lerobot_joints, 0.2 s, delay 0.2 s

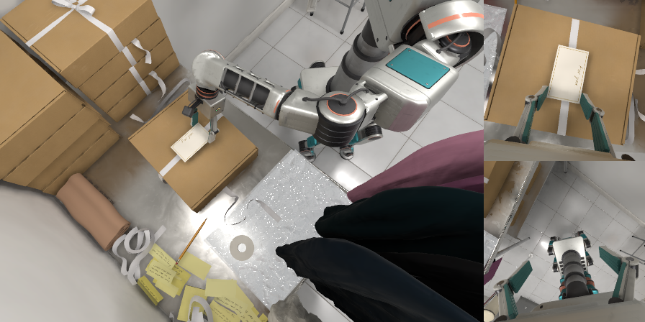R joints 120 11 -80 107 -99 117 -119, 343 5 315, 0 0 -100, 0 -100 0, 144. L joints 103 36 -107 78 -126 95 -125, 701 341 114, 24 21 -95, 65 -76 0, 75. Torso joints 282. Camera 568 729 946, 1 -30 -95, -100 7 -3
{"right_j1.pos": 119.6, "right_j2.pos": 11.0, "right_j3.pos": -80.2, "right_j4.pos": 107.4, "right_j5.pos": -98.5, "right_j6.pos": 117.0, "right_j7.pos": -119.1, "right_grip.pos": 100, "left_j1.pos": 102.6, "left_j2.pos": 36.0, "left_j3.pos": -107.0, "left_j4.pos": 78.5, "left_j5.pos": -126.4, "left_j6.pos": 94.9, "left_j7.pos": -124.7, "left_grip.pos": 52, "t1.pos": 281.8}

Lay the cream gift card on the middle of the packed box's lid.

{"right_j1.pos": 119.5, "right_j2.pos": 11.0, "right_j3.pos": -80.2, "right_j4.pos": 107.4, "right_j5.pos": -98.5, "right_j6.pos": 117.0, "right_j7.pos": -119.1, "right_grip.pos": 100, "left_j1.pos": 101.4, "left_j2.pos": 35.9, "left_j3.pos": -107.0, "left_j4.pos": 78.4, "left_j5.pos": -127.0, "left_j6.pos": 93.5, "left_j7.pos": -123.6, "left_grip.pos": 51, "t1.pos": 281.8}
